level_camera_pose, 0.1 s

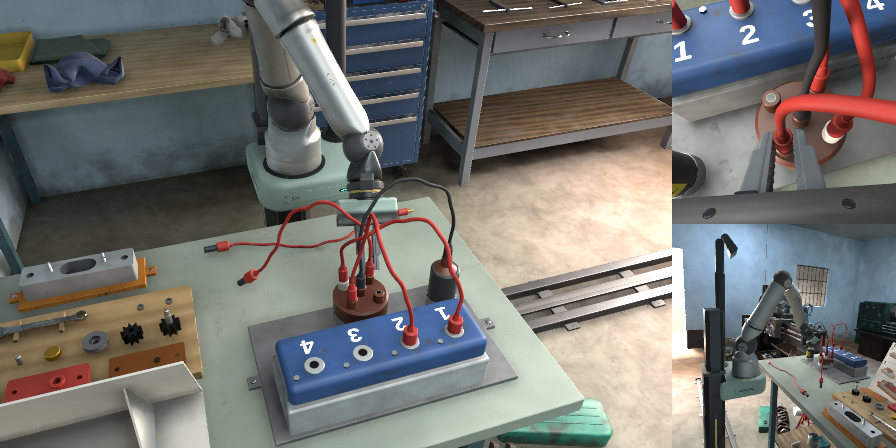R 58 685 763, 5 76 -65, -100 -1 -9, 15. Base. Camera 819, 0 61 79, 100 1 0
R514671441505576435400499491015 B500500500

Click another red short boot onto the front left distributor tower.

R514671441505576435400499491036
